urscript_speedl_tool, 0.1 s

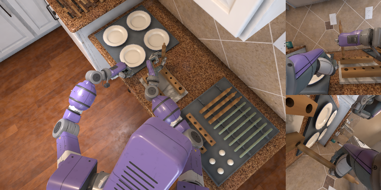R 61 926 539, 70 0 71, -71 0 70, 15, tips 15 32 124, 24 61 126, 6 62 126, -10 43 56. L -115 1006 473, 57 82 -5, -53 32 -78, 0, tips 35 -66 102, 21 -42 64, 5 -40 64, -10 -38 59. Base. Camera 1118, -5 94 33, 100 5 0

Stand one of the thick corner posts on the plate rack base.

speedl(in_tool([0.008, 0.004, -0.004, 0.00, -0.02, 0.03]), a=5) # right
rq_move(254) # right
set_thumb([0.000, 0.000, 0.000]) # right
set_index([0.000, 0.000, 0.000]) # right
set_middle([0.000, 0.000, 0.000]) # right
set_ring([0.000, 0.000, 0.000]) # right
speedl(in_tool([0.000, 0.000, 0.000, 0.00, 0.00, 0.00]), a=5) # left
rq_move(255) # left
set_thumb([0.000, 0.000, 0.000]) # left
set_index([0.000, 0.000, 0.000]) # left
set_middle([0.000, 0.000, 0.000]) # left
set_ring([0.000, 0.000, 0.000]) # left
set_base([0.000, 0.000, 0.00])
